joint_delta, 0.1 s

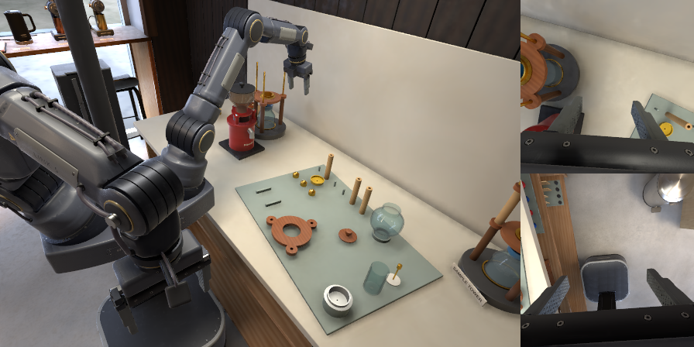R joints -33 38 -14 75 -11 76 25, 513 -58 317, -1 0 -100, 0 -100 0, 110. L joints 114 22 9 62 5 62 -8, -88 767 296, -5 25 -97, 99 16 -1, 69. Torso joints 579. Base. Camera 805 -119 781, -63 50 -60, 59 80 4

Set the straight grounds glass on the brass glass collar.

R498496500505499498502500 L503501501498503501496500 B517500500
